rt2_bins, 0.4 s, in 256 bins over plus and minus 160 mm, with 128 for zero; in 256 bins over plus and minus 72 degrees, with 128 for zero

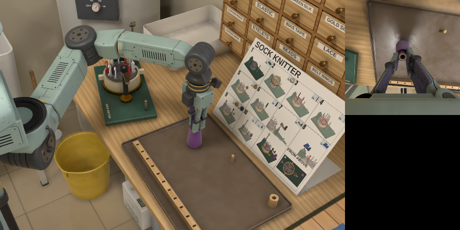R 716 -11 101, 0 0 -100, 15 -99 0, 17. Base. Camera 195 -811 1016, 35 64 -68, 88 -47 2

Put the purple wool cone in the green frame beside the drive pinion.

0 117 157 174 128 128 125 254 128 128 128
